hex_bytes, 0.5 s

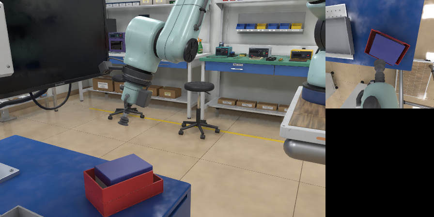R -92 213 603, -31 95 -9, 27 18 95, 40. Camera 395, 0 28 96, 100 1 0

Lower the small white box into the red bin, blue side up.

81E7F172B834858800000
